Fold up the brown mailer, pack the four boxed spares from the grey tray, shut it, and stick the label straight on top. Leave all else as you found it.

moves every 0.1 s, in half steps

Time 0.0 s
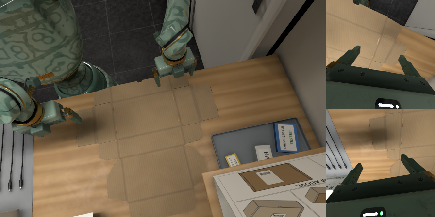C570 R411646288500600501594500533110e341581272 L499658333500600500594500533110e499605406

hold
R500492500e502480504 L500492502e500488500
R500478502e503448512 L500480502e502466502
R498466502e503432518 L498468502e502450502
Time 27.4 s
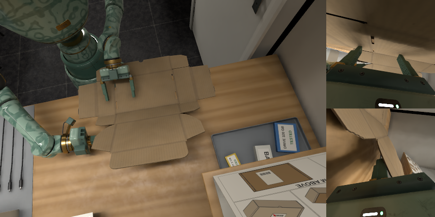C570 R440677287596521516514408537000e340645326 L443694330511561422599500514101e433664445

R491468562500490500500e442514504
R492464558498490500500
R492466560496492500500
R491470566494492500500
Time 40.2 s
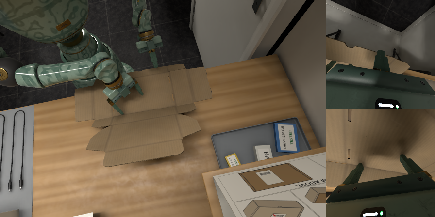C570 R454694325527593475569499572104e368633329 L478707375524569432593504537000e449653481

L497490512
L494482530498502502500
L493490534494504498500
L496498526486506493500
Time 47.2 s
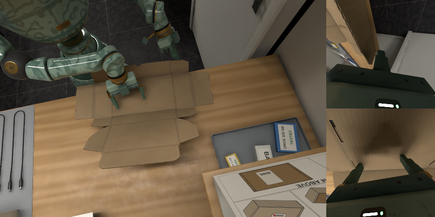C570 R453694326514593466593499537105e373634336 L504689370539581457515541590000e448660456

hold
hold
hold
L516502477498504502500
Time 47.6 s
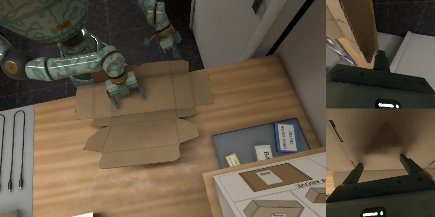C570 R453694326515593466593499537105e374634336 L505689370540581457511542590000e448660455

L529502458498506506500
L525496456495496514500
L515490461495486520500
L505490466498482524500
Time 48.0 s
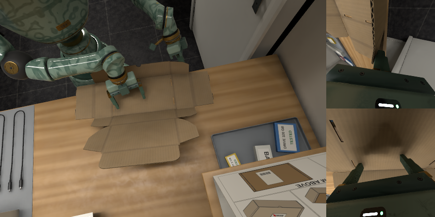C570 R453694326515593466593499537105e373634336 L510689362534583456505546589000e452658445

L499490466502482528500
L487488463506486531500
L475486462508492533500
L464486465508498533500e510476441
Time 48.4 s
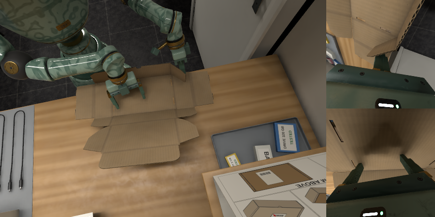C570 R453694326514593466593499537105e373634336 L508686354518590461485541590000e454654430

L454488468510506531500
L449492478516512525500
L449496488519516519500
L448502498519518511500
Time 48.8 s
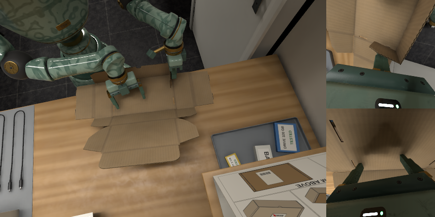C570 R453694326514593466593499537105e373634336 L498684349499595469484530594000e454650419

L447506508520518505500
L455510515516516503500
L464514519510510503500
L470514524508508503500
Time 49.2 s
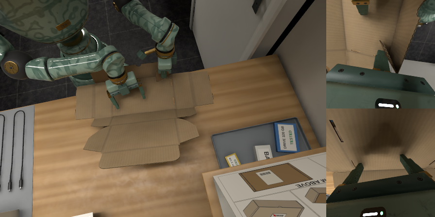C570 R453694326514593466593499537105e374634336 L488686351492598481495518598000e449651418

L476514524506508504500
L487510515
hold
L500500500502500500500
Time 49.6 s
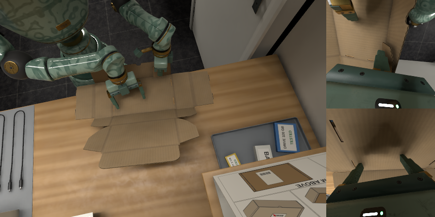C570 R453694326515593466593499537105e373634336 L484688355490598485499515599000e447653419

hold
hold
L504498498
L521490482494494498500
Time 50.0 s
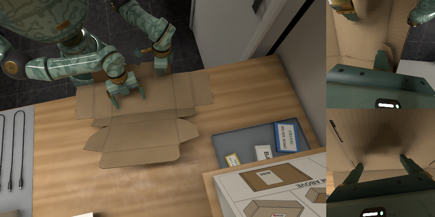C570 R453694326515593466593499537105e373634336 L484688355490598485499515599000e447653419

L541482467490488495500
L552472470486484497500
L557462482482480497500
L553442492480482495500
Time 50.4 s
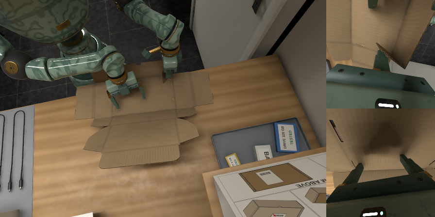C570 R453694326514593466593499537105e373634336 L493683349493597477490523597000e453649417

L542430497484484493513
L531442482488482493500
L523466462495478492537
R485514507502492504500 L521496437499474492500
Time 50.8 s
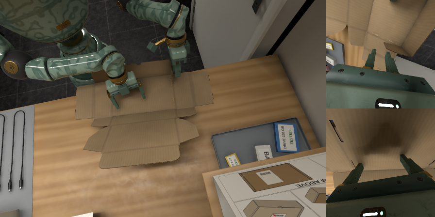C570 R453694326515593466593499537105e373634336 L501671346502594466478533592027e455646414

R475514510502488504500 L520520419498468494525
R469514510502488504500 L521528411498466494500
R467514510502488504500 L518526415498468494500
R467514510502488504500 L510516449498480496500
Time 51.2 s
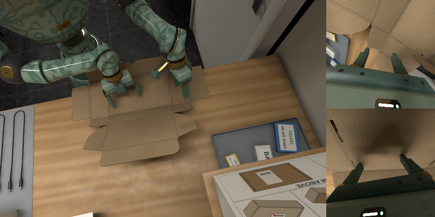C570 R448694328517593467590499544105e368636333 L506675327515594469456535583062e458636403

R467514508500488504500
R477514506
hold
R494514502502498504500
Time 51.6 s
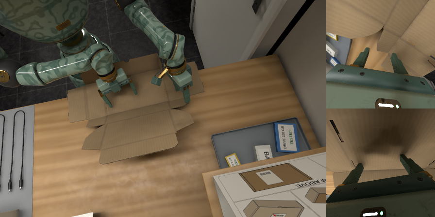C570 R444694329519593468588499548105e364638331 L507676325517593469454536581062e458635402

hold
L502504500502502498500
L508524501502512496500
L516542499505522492500
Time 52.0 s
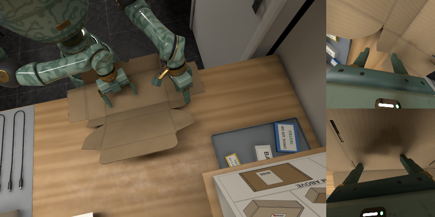C570 R444694329519593468588499548105e364638331 L507678325517594469457535583062e459635402

L516552495504518494500
L513548493500510498500
L504532506498508500500
L496516524498510502500
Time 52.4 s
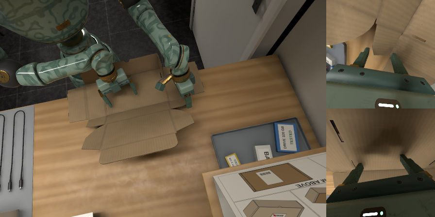C570 R444694329519593468588499548105e364638331 L510688325516594469467535588062e461633403

L493502538493514510500
L491494545491516517500e508538551
L482494551491518517500e504540556
L474498552491520511497
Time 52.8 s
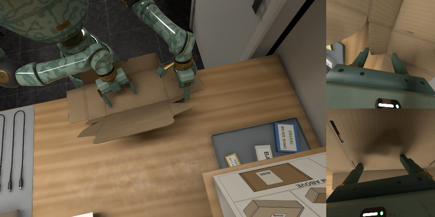C570 R444694330519593469587499549105e363638331 L508685333504591459474540588065e462641413

L469500544500524498500
L468496524509528487493
L466490503515524483500
L465482489519518485488
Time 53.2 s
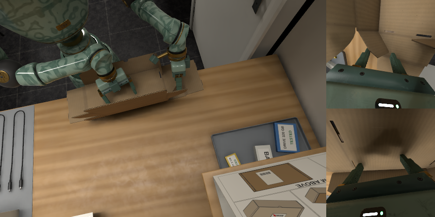C570 R444694330519593469587499549105e363638331 L502683340504592461492539592056e459647419

L462478473514504497500
L457478459509492509479
L453482452503484514500
L453490454501482516484
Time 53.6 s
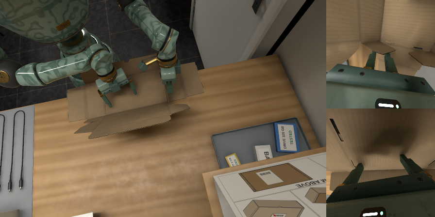C570 R444694329518593468588499548104e364638331 L493679332502595469488531594024e455644410

L457500459499486512500
L461510459497492508494
L469516464498496506500
L478520466500496506500
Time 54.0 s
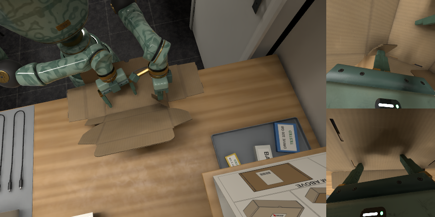C570 R444694329518593468588499548104e364638331 L484681324498595468479531593000e452641404

L488522469500496506500
L492522471
L495512482498498502500
L498504494
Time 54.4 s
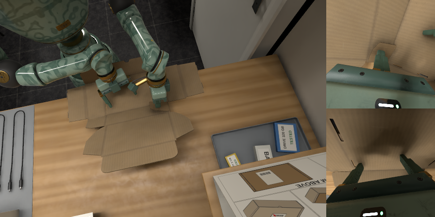C570 R444694329518593468588499548104e364638331 L482685318496595468475530592000e452637400

hold
hold
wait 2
L504502500
hold
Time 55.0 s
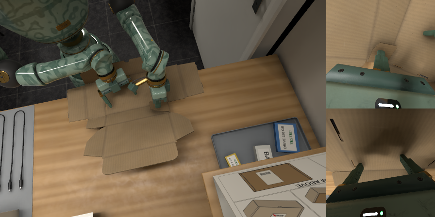C570 R444694329518593468588499548104e364638331 L482685318496594467475531592000e452638400

hold
hold
L513480515502506496500
L526460530503510492510
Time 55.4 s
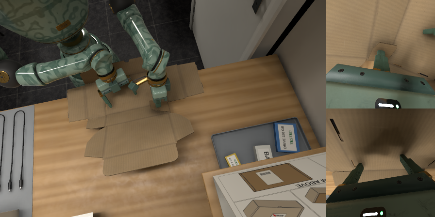C570 R444694329518593468588499548104e364638331 L484683319496595468477530592000e452638401

L537454539501510490507
L543456543501512488518
L545454545503516486500
R496508502500498504471 L537454547507518484516e521502520
